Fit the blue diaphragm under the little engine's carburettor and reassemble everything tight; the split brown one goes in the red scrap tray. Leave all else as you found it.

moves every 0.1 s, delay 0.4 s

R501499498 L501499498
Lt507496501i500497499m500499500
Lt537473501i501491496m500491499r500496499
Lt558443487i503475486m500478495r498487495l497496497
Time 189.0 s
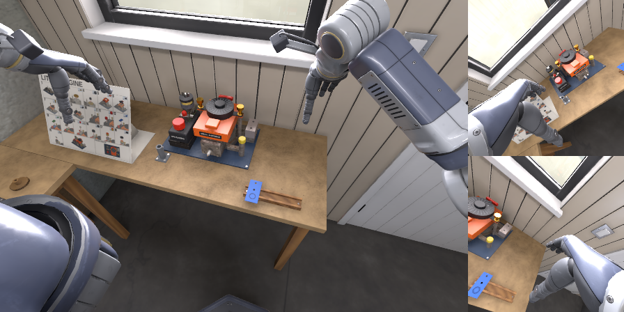C549 R546580358500600500533500594096t515488623i521606624m504606625r487607622l472604602e591563287 L416572351500600500467500406096t515512623i521394624m504394625r487393622l472396602e381574277

Lt551418467i505470479m500461483r496472485l494491493
Lt512411453i505470475m500464479r496469480l490484486
Lt487437463i503484485r497478484l491484485
Lt479467481i501495494m501491491r499491492l494492492
Lt489491496i499501501m500499499l497497497
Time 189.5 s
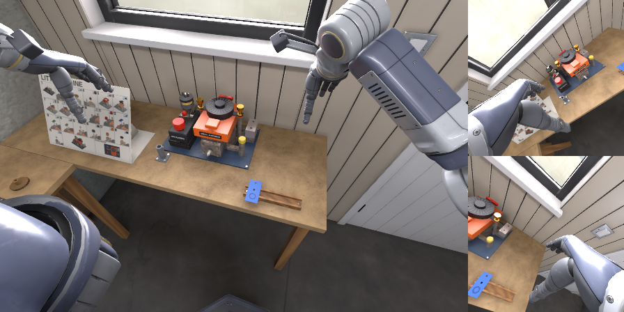C549 R546580358500600500533500594096t515488623i521606624m504606625r487607622l472604602e591563287 L416572351500600500467500406083t563476620i523379617m504378623r487385619l471395602e381574277

Lt494506506i493524518m500526518r500512509l499501500
Lt491521512i491557526m499573519r502555520l502523512
Lt482535511i493578519m501600485r506592495l510563506
Lt471543501i497561506m502578455r506584461l515575477
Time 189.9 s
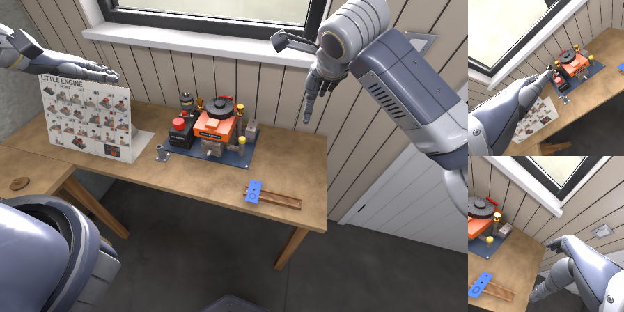C549 R546580358500600500533500594096t515488623i521606624m504606625r487607622l472604602e591563287 L416572351500600500467500406031t562400576i526361602m504348603r483358601l462382591e381574277

Lt472537494m502537456r503547448l512552456
Lt481523494r500513470
Li500503499m501502493r501502492l503502484
Lt495503497i500503499m500500496r500500495l501500495
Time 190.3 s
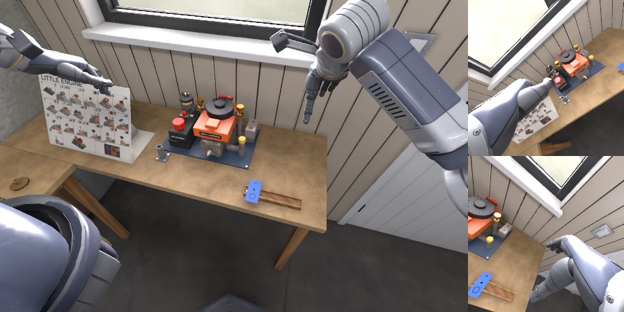C549 R546580358500600500533500594096t515488623i521606624m504606625r487607622l472604602e591563287 L416572351500600500467500406000t551417588i517413628m504420622r487413620l465409605e381574277

Rt507504501i500503499m500501500 Lt497503498i500506498m500500497
Rt537527501i501509496m500509499r500504499
Rt558557487i503525486m500522495r499513495l497504497 Li501504499
Rt551582467i505531479m500539482r497528485l494509493
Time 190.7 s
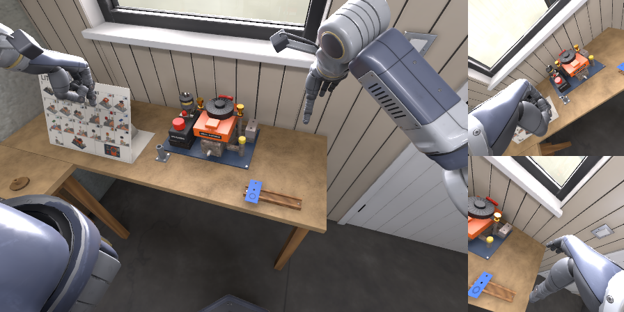C549 R546580358500600500533500594096t515488623i521606624m504606625r487607622l472604602e591563287 L416572351500600500467500406000t524453582i517447626m506457577r490460571l477461561e381574277

Rt512589453i505530475m500536479r495531480l490516486
Rt487563463i503515485l491516485
Rt479533481i501504496m501508493r498509492l494508492
Rt486510496i499499502m501499501l497503497
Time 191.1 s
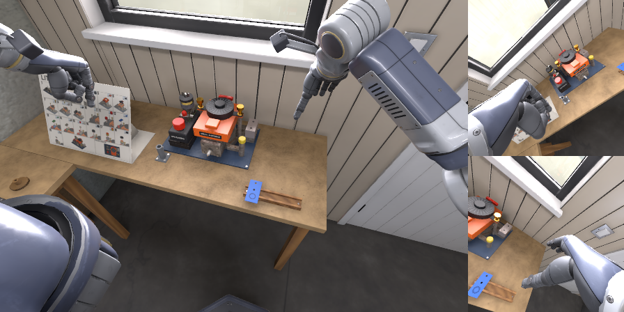C549 R546580358500600500533500594090t551511624i522614620m504616624r487611620l471605602e591563287 L416572351500600500467500406000t521456581i517452625m506457575r490460566l478461559e381574277

Rt494495506i493476518m500478514r501488509l499499500 Li500499500
Rt492479512i490442527m499425517r503448520l502477512
Rt484465511i492420521m501400482r506409497l510437506
Rt472456501i498434507m502420456r506414459l515425477 Li500501500
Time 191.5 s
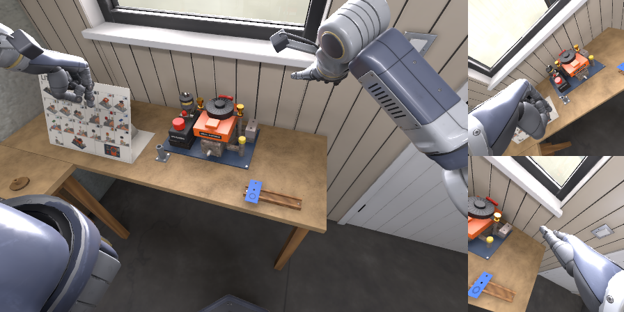C549 R546580358500600500533500594031t562600576i526640601m504652604r483642601l462618591e591563287 L416572351500600500467500406000t521456581i518453624m506457575r490460566l478461559e381574277

Rt472463493i500464498m503464455r504451450l513447458 Li499500500
Rt481476494r502487468l508482463 Li500501500
Rt492490497m500499494r501499491l503498483
Rt495497498i501497499m500500498r500500494l501500494 Li500499500
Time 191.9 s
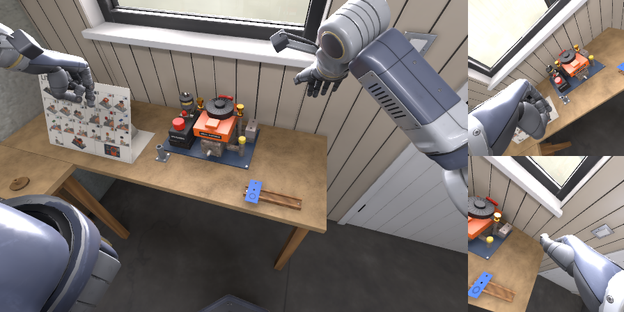C549 R546580358500600500533500594000t551583588i516588628m503579620r486589620l465591605e591563287 L416572351500600500467500406000t521456581i518452624m506457575r490460566l478461559e381574277

Ri501497499 L502500500500501500500
Rt497498498i501496499m500500499 L508503503499505500500
Rt499498499i500497499 L519508508499512499500e504500513
L531513513498520498500i500498501e506501519
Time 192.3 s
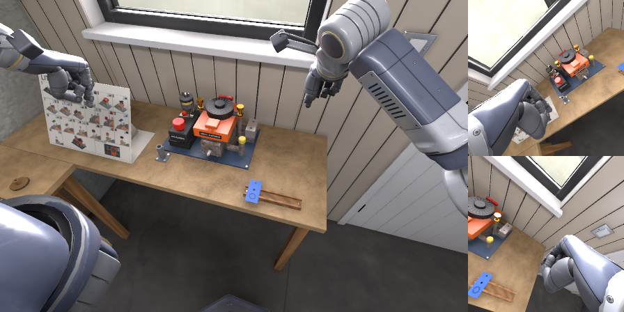C549 R546580358500600500533500594000t524546582i516553626m506543575r490540570l478538561e591563287 L416572351500600500467500406000t521456580i518453624m506457575r490460566l478461559e381574277

R501500499 L544518517497527497500e510501528
L555522519498533495500e514502534
L564525519499536494500i499498501e518503537
L571528516500538492500e523504540
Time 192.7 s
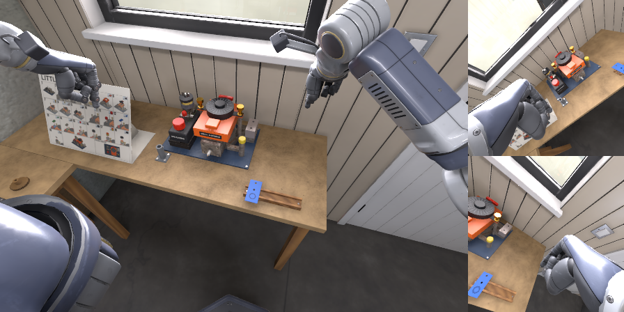C549 R546580358500600500533500594000t521544580i517548625m506544574r490540566l478538560e591563287 L422575354501600498455499411000t521457580i518455624m506457575r490460566l478461559e383574282

L576530512501538490500e528503542
L579531508503537489500i500499500e532503541
L579531504504534488500e535503538
L575531500504530488500e537502535
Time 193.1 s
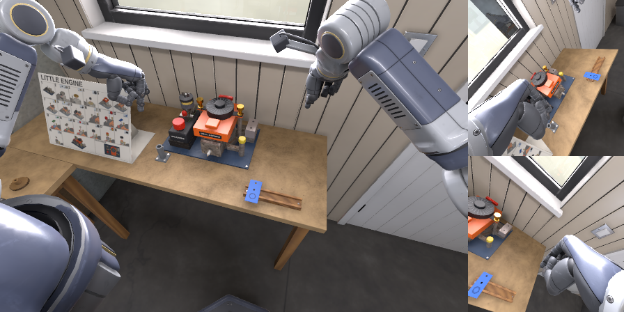C549 R546580358500600500533500594000t521544580i517548624m506544574r490540566l478538560e591563287 L447586362506600493417501444000t521456580i517453624m506457575r490460566l478461559e391575298

L569529497505525488500i500498501e537504530
L561527494505520489500i500498501e534504524
L551523493505516491500e530502519
L539519494504512493500e526502515
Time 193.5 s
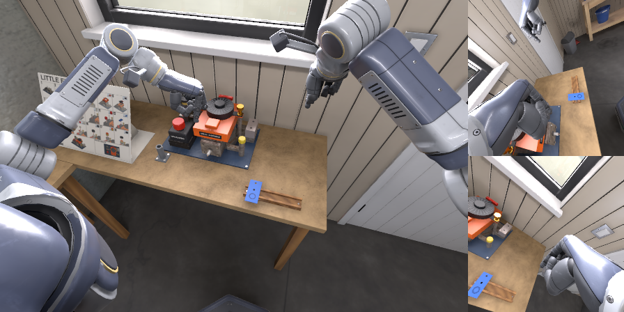C549 R546580358500600500533500594000t521544580i517548624m506544574r490540566l478538560e591563287 L481600365517598489402517495000t521456580i518455624m506457575r490460566l478461559e405576314

L528513494503508495500e520503510
L516508496502505497500e513501506
L506503497
L501500498501500500500
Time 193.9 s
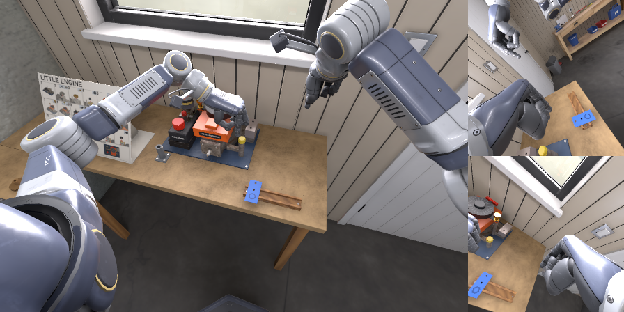C549 R546580358500600500533500594000t521544580i517548624m506544574r490540566l478538560e590563287 L506611363528595489408530525000t521456580i518453624m506457575r490460566l478461559e418576323

hold
hold
hold
hold
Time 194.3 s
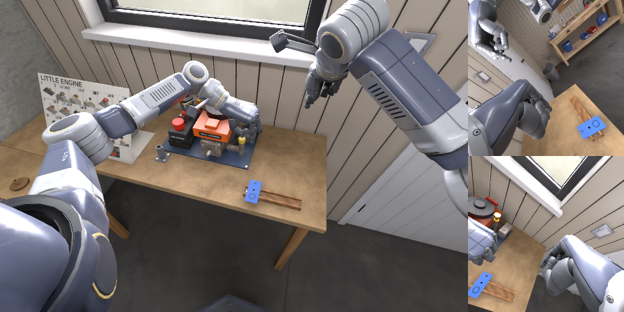C549 R546580358500600500533500594000t521544580i517548624m506544574r490540566l478538560e590563287 L512614362531595489411533531000t521456580i518453624m506457575r490460566l478461559e421577324

L500498498
hold
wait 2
R495507494502497500500
R489515489504493500500
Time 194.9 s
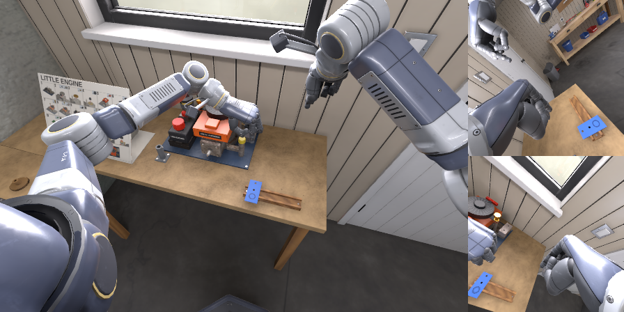C549 R546580358500600500533500594000t521544580i517548624m506544574r490540566l478538560e591563287 L512614362531595489411532531000t521456580i518453624m506457575r490460566l478461559e421577324

R484524483505490500500
R480531479507487500500 L501499498
R477534477508485500500
R477535477508485500500e511530483
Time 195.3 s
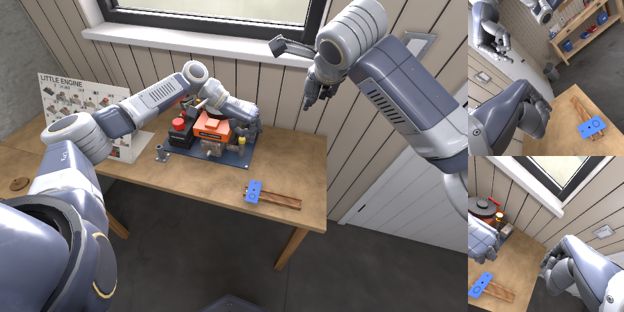C549 R543583356500600503529498596000t521544580i517548624m506544574r490540566l478538560e592567285 L512614362531595489411532531000t521456580i518453624m506457575r490460566l478461559e421577324

R477536477507485501500e510528482
R477535477507485501500
R477535477508485500500
R477535477508485500500
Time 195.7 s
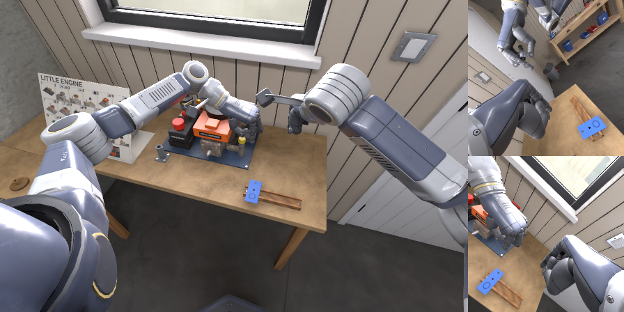C549 R534598348499599514508486599000t521544580i517548624m506544574r490540566l478538560e596580279 L512614362531595489411532531000t521456580i518453624m506457575r490460566l478461559e421577324

R477534477507485500500e505525477
R479532479507487500500e504521478
R484525483505490501500
R489516488503493501500
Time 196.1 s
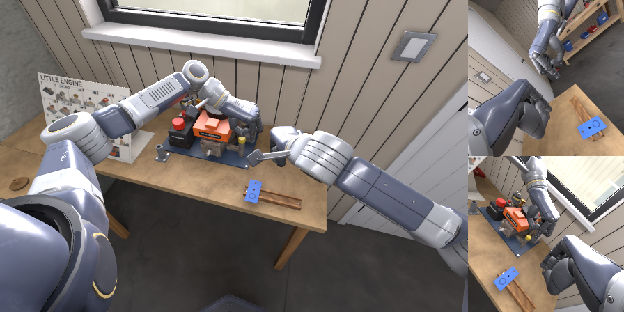C549 R523613339495597524486475596000t521544580i517548624m506544574r490540566l478538560e599593270 L512613362531595489411532531000t521456580i518453624m506457575r490460566l478461559e421576324

R495508494502496500500
hold
hold
hold
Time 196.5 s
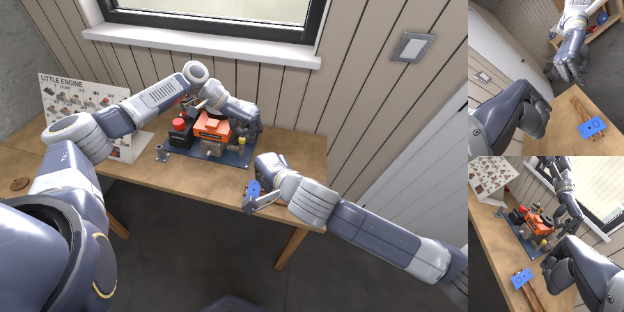C549 R516624333490595530472468590000t521544580i517548624m506544574r490540566l478538560e600600264 L512614362531595489411532531000t521456580i518453624m506457575r490460566l478461559e421577324

hold
hold
R501499498
hold
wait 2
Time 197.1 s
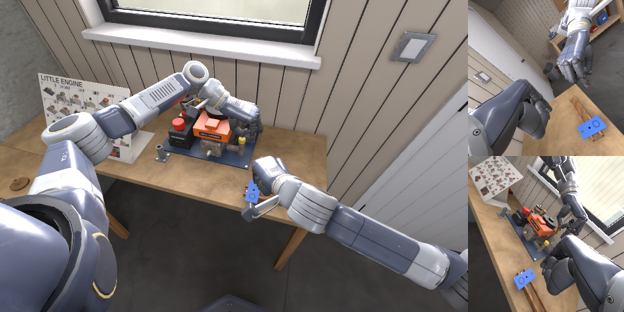C549 R515625332490594531470467589000t521544580i517548624m506544574r490540566l478538560e600601262 L512614362531595489411532531000t521456580i518453624m506457575r490460566l478461559e421577324

R500499499 B501502500
B505508501
B511516502
B517525502
B522533503
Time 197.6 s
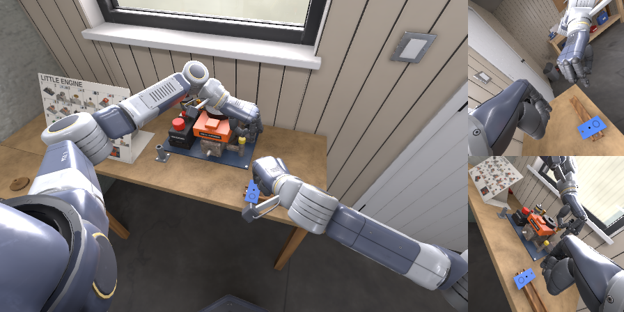C549 R515625332490594531470467589000t521544580i517548624m506544574r490540566l478538560e600601262 L512614362531595489411532531000t521456580i518453624m506457575r490460566l478461559e421577324

B526539504
B530545505
B533550505
B536553505
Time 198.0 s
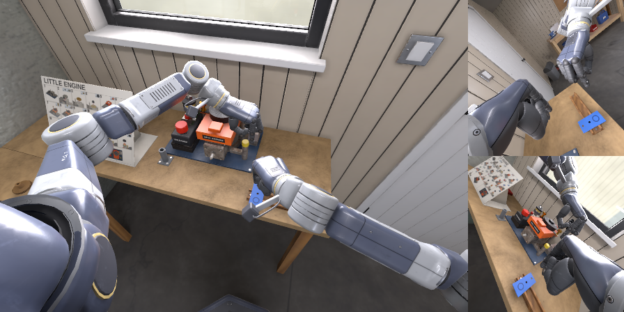C549 R515625333489594531470467589000t521544580i517548624m506544574r490540566l478538560e597601265 L512614363530595490411532531000t521456580i518453624m506457575r490460566l478461559e419577327

B537555505
B537556506
B536555506
B535553505
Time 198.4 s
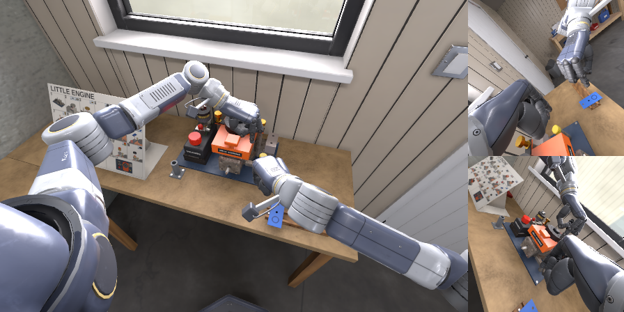C549 R515625332490594531470467589000t521544580i517548624m506544574r490540566l478538560e597601265 L512614362530595489411532531000t521456580i518453624m506457575r490460566l478461559e418577327

B534550504
B531545504
B527540504
B522533504
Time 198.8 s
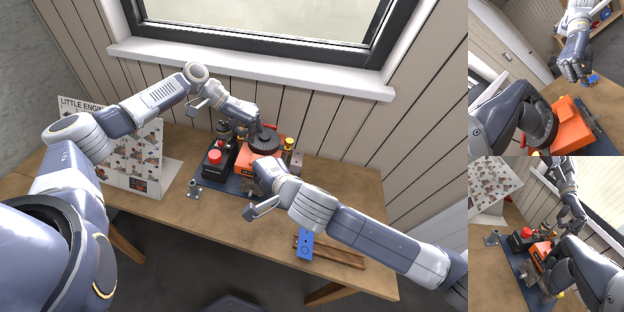C550 R515625332490595531470467590000t521544580i517548624m506544574r490540566l478538560e598601264 L513614362531595489411533531000t521456580i518453624m506457575r490460566l478461559e419577326

B517526503
B512518502
B506509501
hold
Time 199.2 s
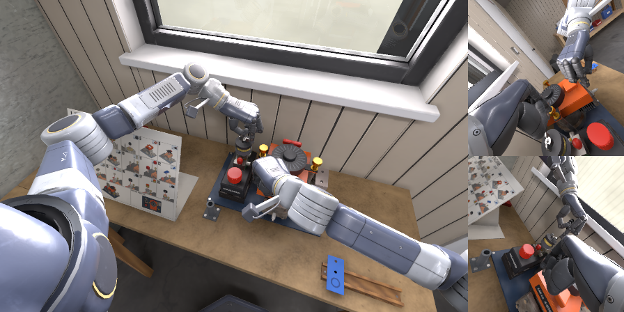C550 R515625331490595531470467590000t521544580i517548624m506544574r490540566l478538560e599601262 L513614361531595489411533531000t521456580i518453624m506457575r490460566l478461559e420577325

hold
hold
hold
hold
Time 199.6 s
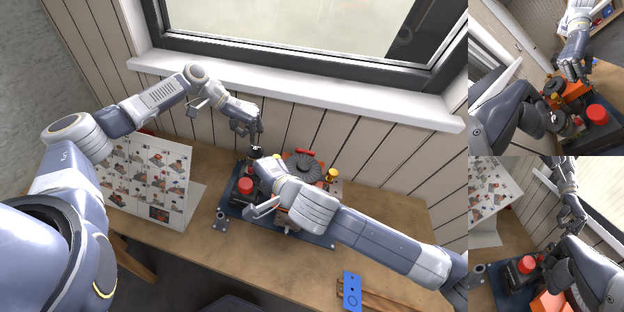C550 R516625331490595531470467590000t521544580i517548624m506544574r490540566l478538560e601601260 L513614361531595489411533531000t521456580i518453624m506457575r490460566l478461559e422577323

hold
hold
R501499498
hold
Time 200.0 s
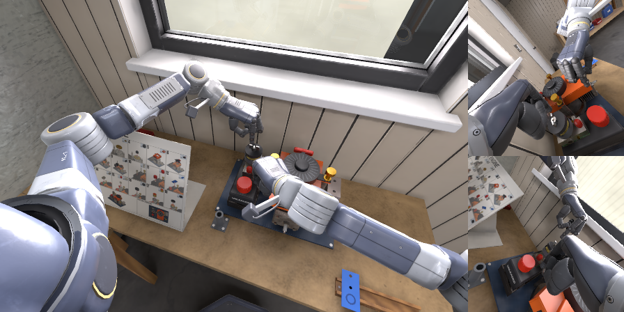C549 R515625332490594531470467589000t521544580i517548624m506544574r490540566l478538560e600601262 L512614362530595489411532531000t521456580i518453624m506457575r490460566l478461559e420577325

hold
R495504506
R489510514
R486517519
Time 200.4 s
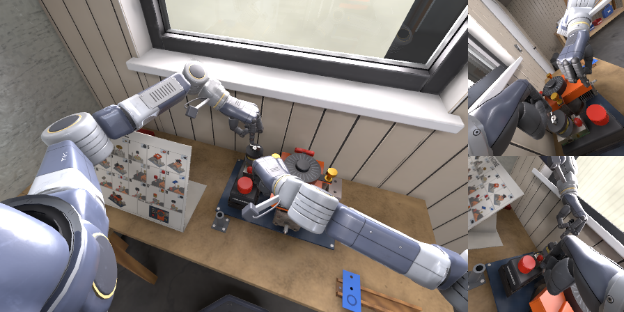C549 R515625332490594531470467589000t521544580i517548624m506544574r490540566l478538560e600601262 L512614362531595489411532531000t521456580i518453624m506457575r490460566l478461559e421577324

R486521519
R490521512
R496517504e495505499
R500509499
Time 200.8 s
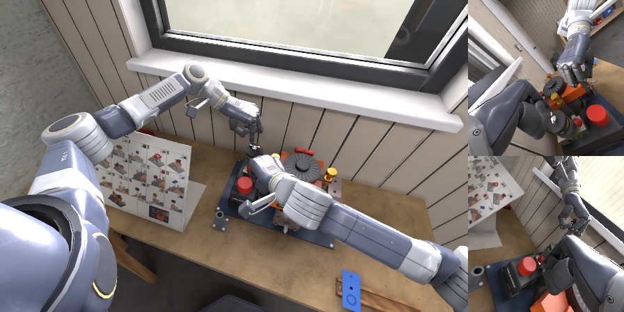C549 R512628336490595531470467589000t521544580i517548624m506544574r490540566l478538560e596603265 L512614362531595489411532531000t521456580i518453624m506457575r490460566l478461559e421577324

R501503498
hold
hold
hold
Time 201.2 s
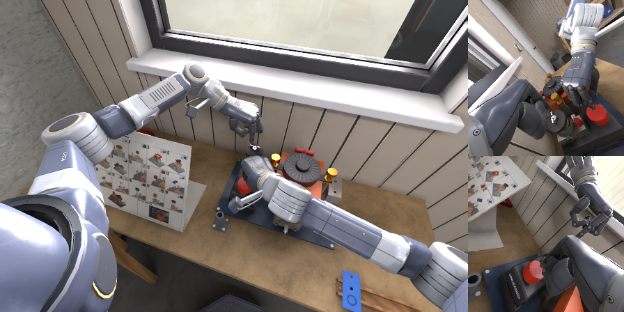C549 R509637341490595531470467590000t521544580i517548624m506544574r490540566l478538560e593605266 L512614362531595489411532531000t521456580i518453624m506457575r490460566l478461559e421577324

hold
R500500500
R499503501500501500500
R499506501
R500507500
R501506499
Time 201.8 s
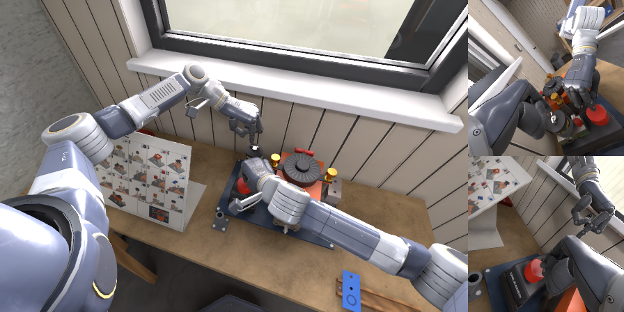C549 R509637341490594531470467589000t521544580i517548624m506544574r490540566l478538560e593605266 L512614362531595489411532531000t521456580i518453624m506457575r490460566l478461559e421577324

R501507499i500499500
R502509499
R502512499i500498500
R502512500i500501500
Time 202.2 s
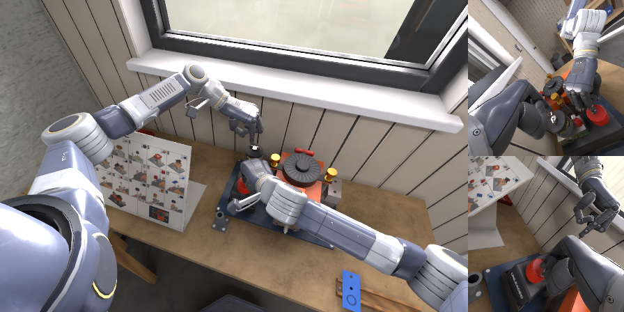C549 R508639342490594531470467590000t521544580i517547624m506544574r490540566l478538560e592607265 L512614362531595489411532531000t521456580i518453624m506457575r490460566l478461559e421577324

hold
R502513500
Ri500502501
Ri499503501
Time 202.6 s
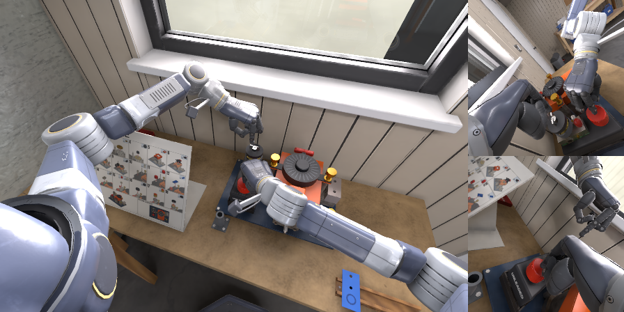C549 R508640342489594533470465589000t521544580i517547624m506544574r490540566l478538560e592608265 L513614362531595489411532531000t521456580i518453624m506457575r490460566l478461559e421577325

Ri499502501 L502504500
R501515500i499500500 L505511501
L507517502500501500500
R502515500 L507520501
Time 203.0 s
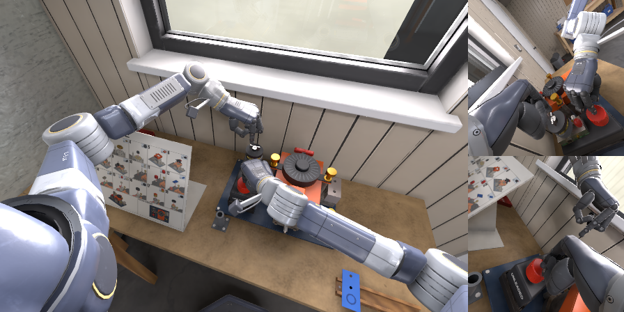C549 R508640343489594533470465589000t521544580i517548624m506544574r490540566l478538560e592608265 L513614362531595489411532531000t521456580i518453624m506457575r490460566l478461559e421577325

L505520501
L502517501
L502511501
L504504502
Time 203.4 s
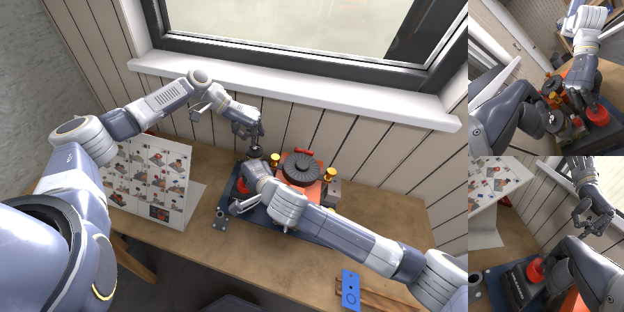C549 R508640343488594533470465589000t521544580i517548625m506544574r490540566l478538560e592608265 L515620363531595489411532532000t521456580i518453624m506457575r490460566l478461559e424581326

L506501503
L506500504e506496504
L505500505500497500500i499499500e502496503
L504500506500493500500
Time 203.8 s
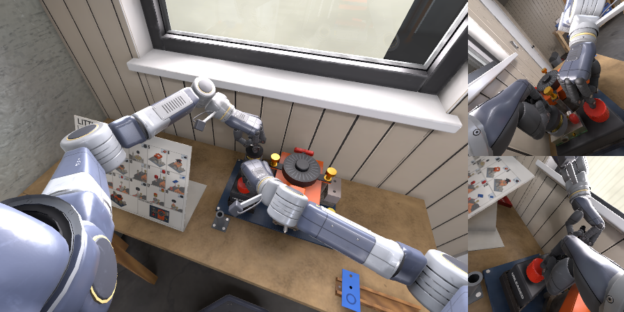C549 R508640343488594533470465589000t521544580i517548625m506544574r490540566l478538560e592608265 L516626363530595489411532532000t521456580i518453624m506457575r490460566l478461559e427583326

L502500507500488500500
Ri500499500 L501500507500483500500
L500500507500481500500
L498500507501480499500e480498491
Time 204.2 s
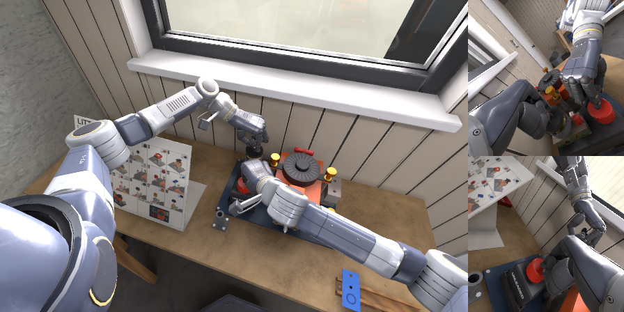C549 R508639343488594533470465589000t521544580i517548625m506544574r490540566l478538560e592608265 L519625364531595490410532529000t521456580i518454624m506457575r490460566l478461559e427582326

L496500507501480499500i499497501
R502516501 L494500506500480500500i499496501
L494500505500485500500i499496501
hold
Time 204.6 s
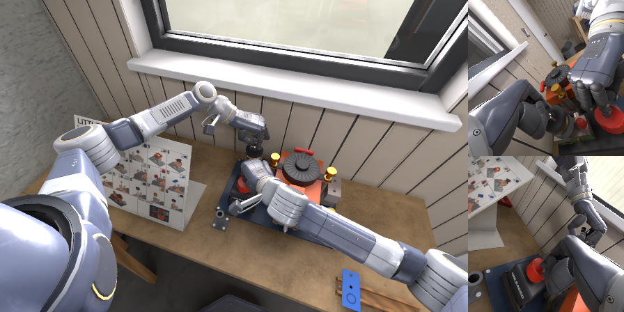C549 R508639343488594533470465589000t521544580i517548625m506544574r490540566l478538560e592608265 L520625367532595497406532507000t521456580i518454624m506457575r490460566l478461559e420583323

L497500503500498500500i499497501
L498500502500499500500
Li499498500
Ri500499500 Li500501500
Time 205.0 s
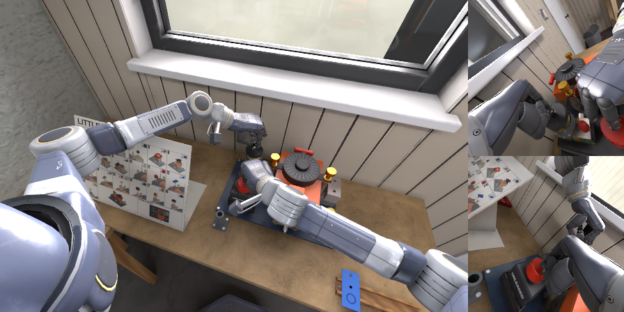C549 R508640343488594533470465589000t521544580i517548625m506544574r490540566l478538560e592608265 L518626369532594505407533485000t521456580i517451625m506457575r490460566l478461559e414581321

Li499500500
Li500503499
L499501503i500504499
Ri500501500 L499502503i500502499
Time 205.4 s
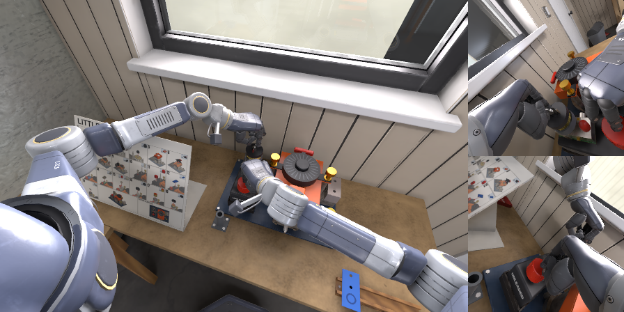C549 R508640343488594533470465589000t521544580i517548625m506544574r490540566l478538560e592608265 L518625369532594506407533484000t521456580i517448626m506457575r490460566l478461559e414581320

hold
Li500503499
Ri500499500 Li500504499
Li501505499
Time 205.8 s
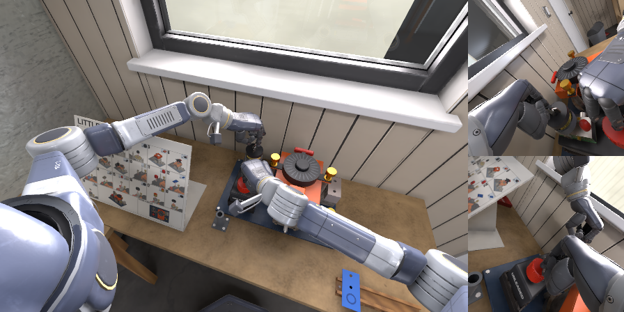C549 R508640343488594533470465589000t521544580i517547624m506544574r490540566l478538560e592608265 L518626369532594506407533484000t521456580i517449625m506457575r490460566l478461559e414581320

Ri500501500 L497500501500494500500i501506498
Ri500501500 L493500501500487501500e487482497
Ri500502501 L490500501500488500500e486481496
L489500501e490493495
L489500501i501505498e493500495
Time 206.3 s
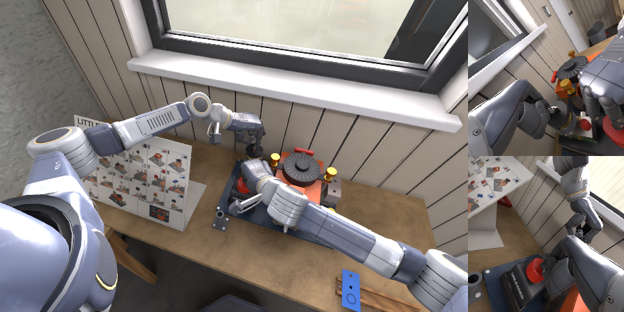C549 R508640343488594533470465589000t521544580i517547624m506544574r490540566l478538560e592608265 L517626370532594506407533483000t521456580i517450625m506457575r490460566l478461559e413580320

L491501500e495504495
Ri499501500 L493501499i501506498
L495500496i500503499
Ri499502501 L497500496i500503499
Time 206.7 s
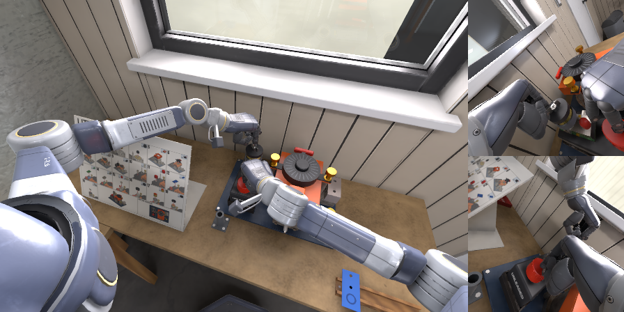C549 R508640343488594533470465589000t521544580i517548624m506544574r490540566l478538560e592608265 L514626370531594510410533471000t521456580i517451625m506457575r490460566l478461559e409576319

Ri499501500
Ri499502501 Li500502499
hold
hold
